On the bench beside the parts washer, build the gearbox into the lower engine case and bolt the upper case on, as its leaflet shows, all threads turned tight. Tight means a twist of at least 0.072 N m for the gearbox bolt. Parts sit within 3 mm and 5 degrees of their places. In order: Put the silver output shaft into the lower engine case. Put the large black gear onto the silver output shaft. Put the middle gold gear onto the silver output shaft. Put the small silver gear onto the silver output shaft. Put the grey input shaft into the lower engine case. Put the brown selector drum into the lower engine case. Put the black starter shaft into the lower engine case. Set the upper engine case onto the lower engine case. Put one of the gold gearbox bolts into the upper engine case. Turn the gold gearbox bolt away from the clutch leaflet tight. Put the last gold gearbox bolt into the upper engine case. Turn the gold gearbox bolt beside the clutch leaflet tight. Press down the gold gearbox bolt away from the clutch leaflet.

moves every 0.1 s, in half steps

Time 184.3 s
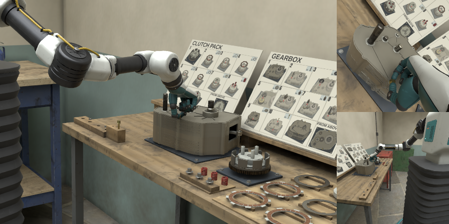C513 R516605660504600497557500582000t516536606i519558608m506544567r491540559l479540554e436553593

R494498500507584504500
R494498500507590504500
R494498500507604504500m500501498r500501499l500501498
R493498502510618502500
R495496503511624499500
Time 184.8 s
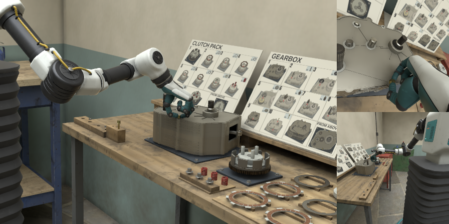C513 R515605660499600504600500505000t517536606i518558608m506545563r490542556l478542551e429567604

R495496503511624497500r500502499
R497496503510624494500
R499496504508624494500
R501496504506624491500
R501496504504606491500
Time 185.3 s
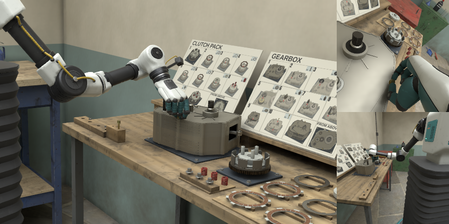C513 R515606660510599508560501420000t517536606i518557608m506545563r490543555l478542550e429572635

R501496504501562494500
hold
hold
R500496500t504513493i503488492
R500496500500492500500t501506497i501495497
